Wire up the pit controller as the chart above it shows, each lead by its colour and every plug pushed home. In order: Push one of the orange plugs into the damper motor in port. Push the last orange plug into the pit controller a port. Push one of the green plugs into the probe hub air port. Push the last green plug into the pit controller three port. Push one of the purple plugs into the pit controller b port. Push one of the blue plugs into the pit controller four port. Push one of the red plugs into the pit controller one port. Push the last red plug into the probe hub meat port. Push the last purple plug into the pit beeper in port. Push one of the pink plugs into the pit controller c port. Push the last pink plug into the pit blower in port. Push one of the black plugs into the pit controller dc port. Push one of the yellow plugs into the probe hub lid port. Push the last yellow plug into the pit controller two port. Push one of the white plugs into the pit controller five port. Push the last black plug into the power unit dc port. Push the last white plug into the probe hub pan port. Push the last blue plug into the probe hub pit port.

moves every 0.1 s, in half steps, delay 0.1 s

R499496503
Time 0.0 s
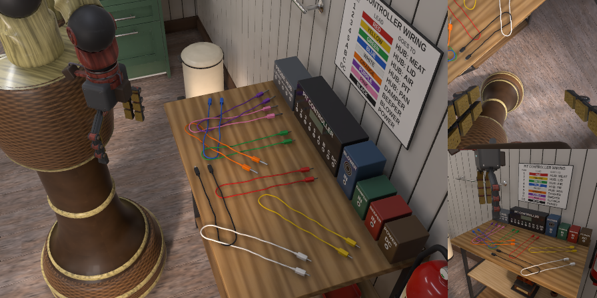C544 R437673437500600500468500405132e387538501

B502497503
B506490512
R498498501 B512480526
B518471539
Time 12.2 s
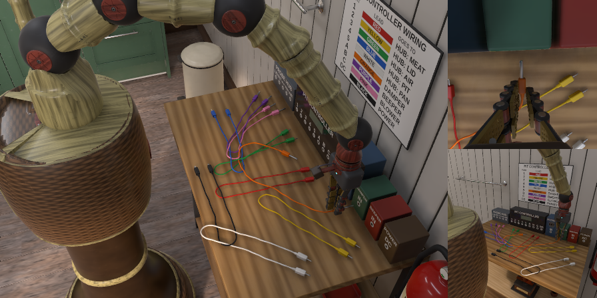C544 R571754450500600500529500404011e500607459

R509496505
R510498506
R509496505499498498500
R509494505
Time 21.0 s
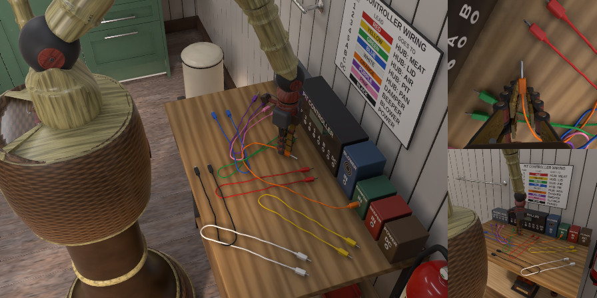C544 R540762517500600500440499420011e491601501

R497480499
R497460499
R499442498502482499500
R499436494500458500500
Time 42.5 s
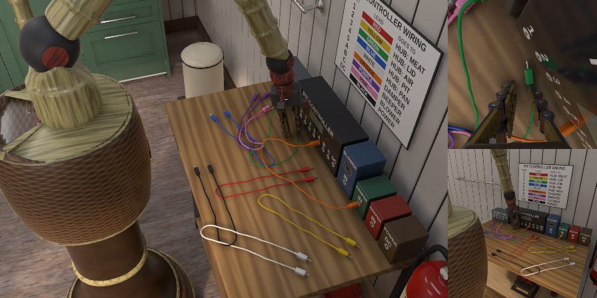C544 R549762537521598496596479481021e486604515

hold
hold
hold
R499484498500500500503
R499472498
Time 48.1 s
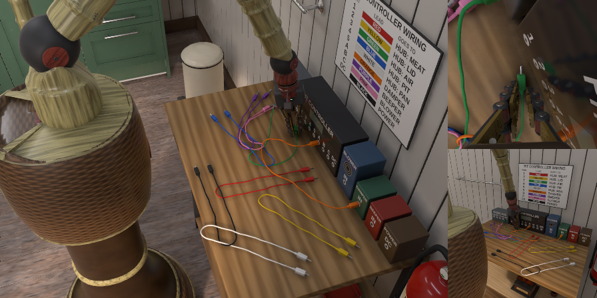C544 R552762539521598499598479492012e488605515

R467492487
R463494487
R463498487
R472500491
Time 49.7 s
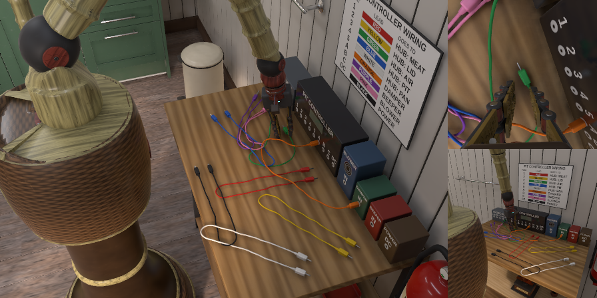C544 R543761536520598498598479492025e484601515

R497460499
R497472499
hold
hold
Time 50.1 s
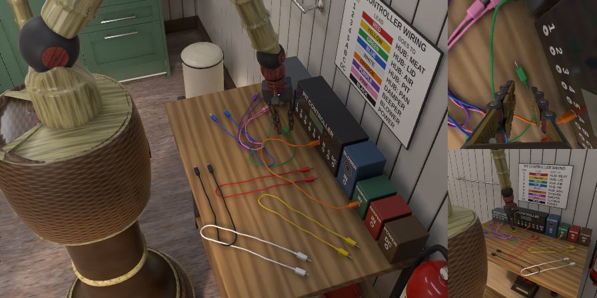C544 R542755536521598498597479492025e483595514

hold
hold
R504490503501494502503
R510488506502484508500
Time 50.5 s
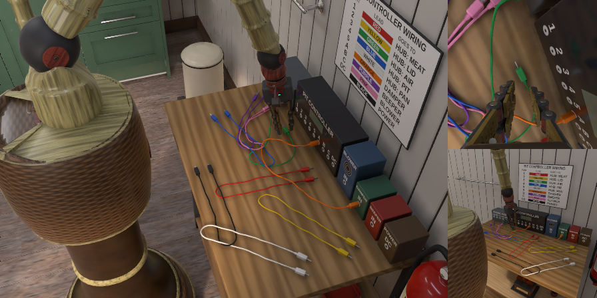C544 R543755536520598498598480492025e483595514

R510490506501470515500
R504496503500458522500
R501498502498454523500
R500496500497458521500
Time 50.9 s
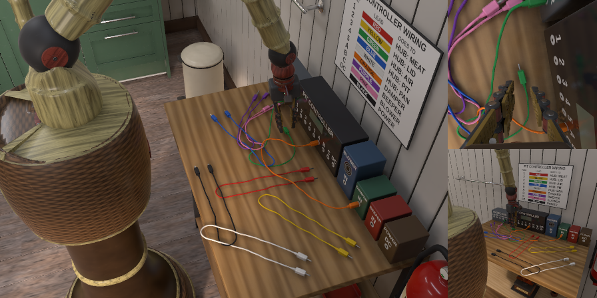C544 R544754537509600501599491514028e487595513

R502500504496472515500
R508504507499486507500
R507506506
hold
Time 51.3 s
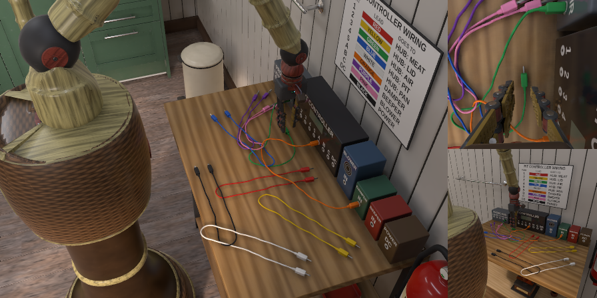C544 R545755539500600500595500531028e490599513

hold
hold
hold
R499510498500498500500
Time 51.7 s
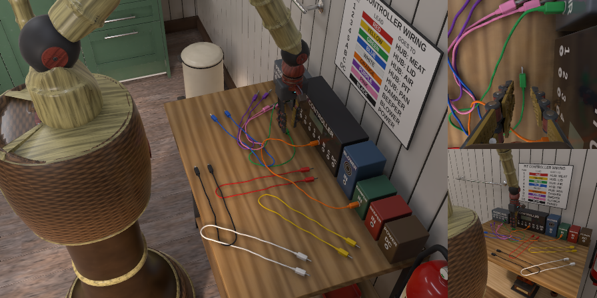C544 R546755539500600500595500531028e491600513

R500524500
R500526500
R500518500
R499512498
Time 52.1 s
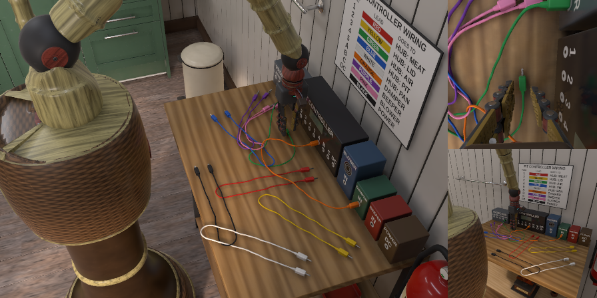C544 R546760539500600500595500532028e492603514

R498510496500500500472
R498506496
hold
hold
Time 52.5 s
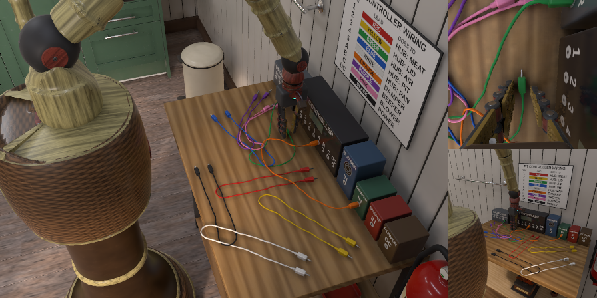C544 R546762539500600500595500532027e492606514

hold
hold
hold
hold
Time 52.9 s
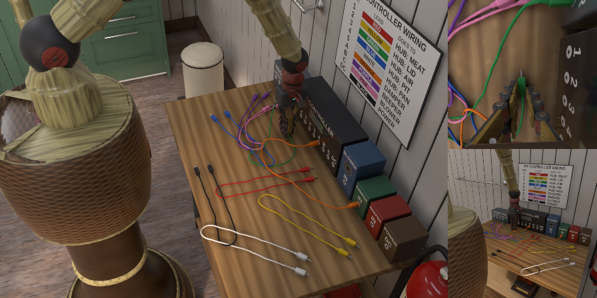C544 R546762539500600500595500532012e492606514

hold
hold
R499492498
R499474498
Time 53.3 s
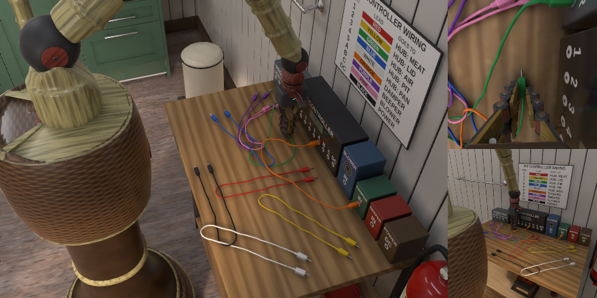C544 R546762539500600500595500532011e492606514

R499454498502504499500
R496444497502526499500
R496448497500550500500
R496458497498570501500
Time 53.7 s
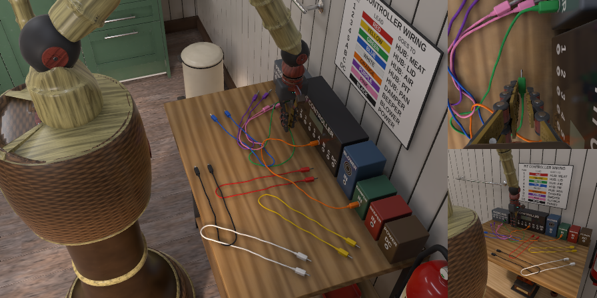C544 R546754539501600500598499521011e491600513

R496464497500578500500
R492470497500580500500
R488472494500580500500
R486474493501580502500
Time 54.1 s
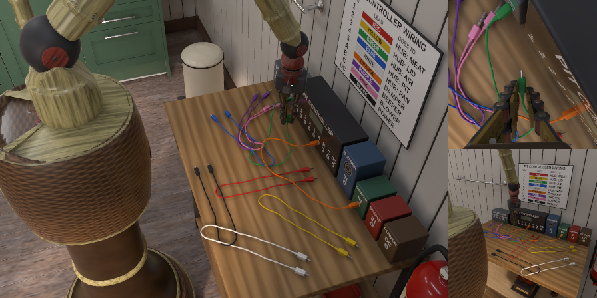C544 R545748539501600500595499468011e488594513

R483476492501582502500
R478484491500582500500
R478492491500580500500
R486508493500574500500
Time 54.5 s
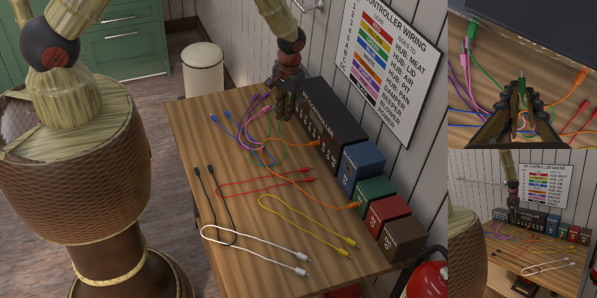C544 R542745538500600500563500422011e486590512

R504520498500566500500
R525534506500542500500
R540538510
R537530509
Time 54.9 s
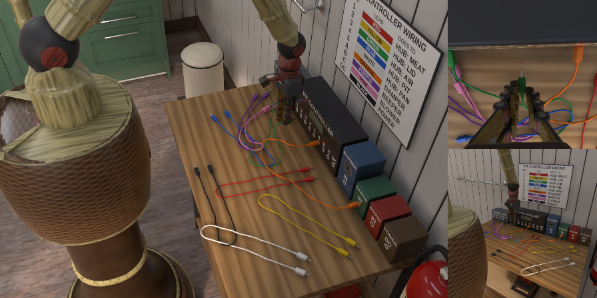C544 R544750538500600499530499404011e488593513

R525518506
R510504502
hold
hold
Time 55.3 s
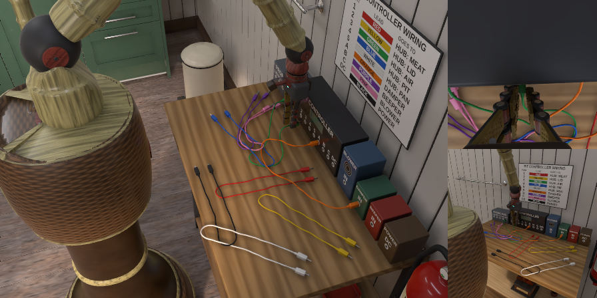C544 R549754540500600500530500404011e491600513

hold
hold
hold
hold
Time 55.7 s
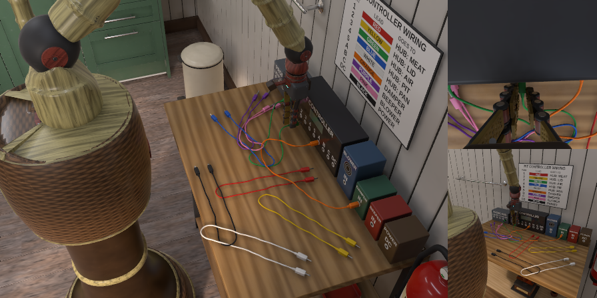C544 R549754540500600500530500405011e491600513

R504496498
R506496499
R511496499
R512496501
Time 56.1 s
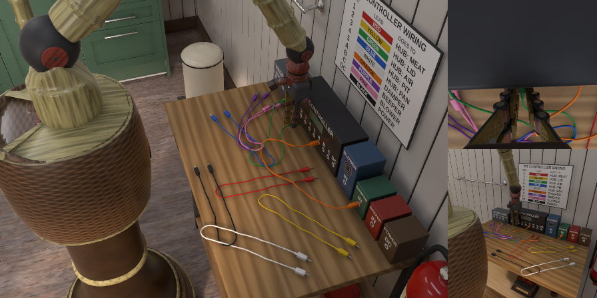C544 R550754540500600500530500405011e491601513

R512496503
R510498502
R510498502
R512494501
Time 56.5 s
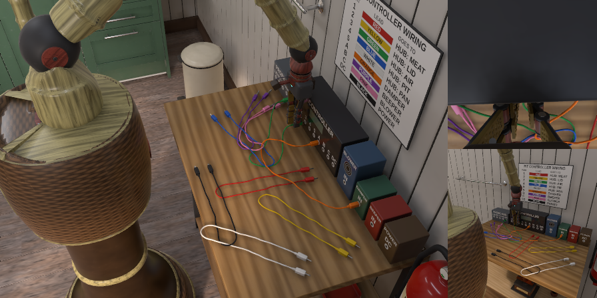C544 R552754541500600500530500405011e492602514

R514494502
R516496501
R516496501
R517496503
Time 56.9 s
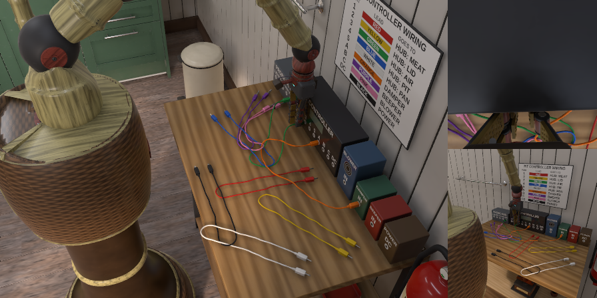C544 R553754541499600499530500405011e493604514

R522496505501500497500
R522496505
R522496505
R499496498501500497500
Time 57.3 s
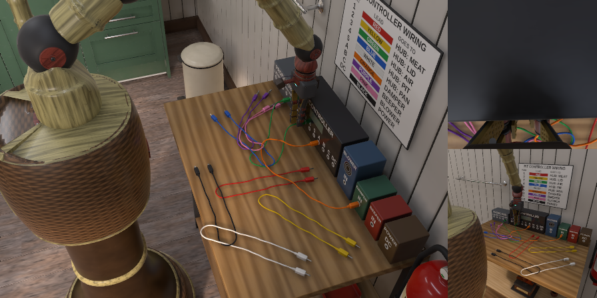C544 R554754542498600499531500405011e493605514

hold
hold
hold
hold
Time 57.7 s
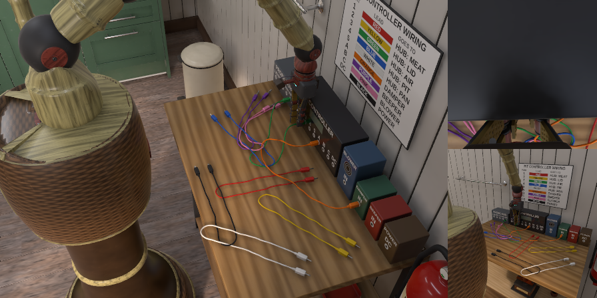C544 R554754542499600499531500405011e493604514

hold
R498494496503502496500
R496494495
R494494496501500497500
hold
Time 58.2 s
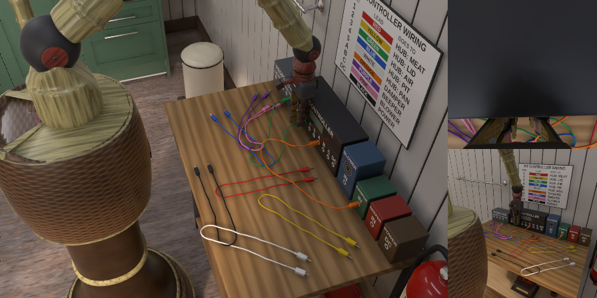C544 R554754541500600500530500405011e493604513

hold
R496494497
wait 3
R496496497500500500514
R496496497500500500510
hold
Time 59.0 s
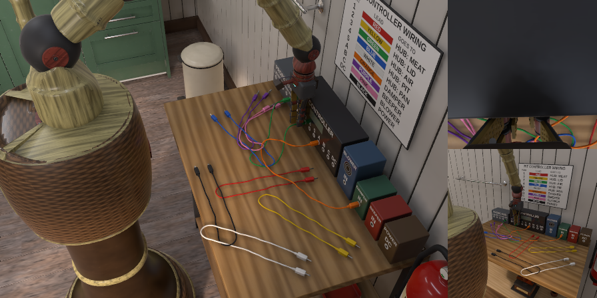C544 R554754541500600500531500405011e493603514

hold
hold
hold
R499496498
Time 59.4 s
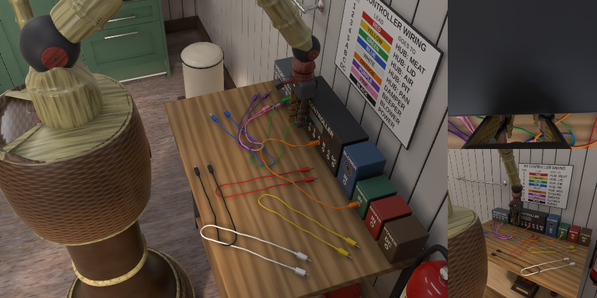C544 R554754541500600500531500405021e492603514

R490478498
R480458500
R465446530500496500500
R452452567500490500500
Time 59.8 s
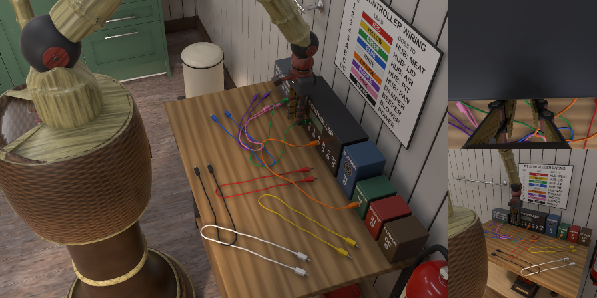C544 R552749542500600500531500405021e491600514

R445470603497476499500
R446486620495460498500
R449496626495444498500
R448498624495438498500
